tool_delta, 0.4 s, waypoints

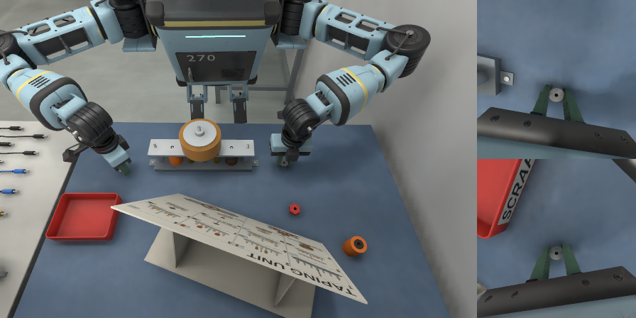R -328 638 368, -1 100 0, -73 -1 69, 25. L 168 639 399, 0 100 0, 100 0 3, 25. Base. Camera 652, 3 84 54, 100 -4 0

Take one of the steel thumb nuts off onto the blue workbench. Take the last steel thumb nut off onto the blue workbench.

R500500502500499500521 L500500502500500500519 B500500500
